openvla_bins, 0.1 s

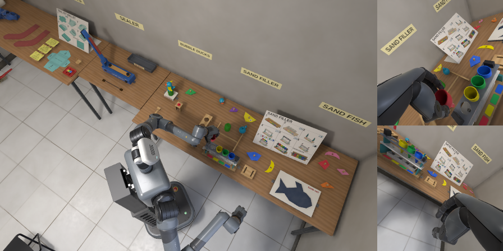R 302 558 1552, 4 46 88, 68 -66 31, 22, tips 17 27 123, 25 66 125, 6 66 125, -13 40 67. L 168 80 1702, 5 46 88, -80 55 -24, 36, tips 17 -19 123, 26 -71 125, 6 -73 125, -13 -42 57. Base. Camera 1798, -5 -46 -89

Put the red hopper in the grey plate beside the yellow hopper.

128 128 128 128 128 128 59 128 128 128 128 128 128 128 128 128 128 128 128 130 135 133 128 126 123 57 128 128 128 128 128 128 128 128 128 128 128 128 128 128 128
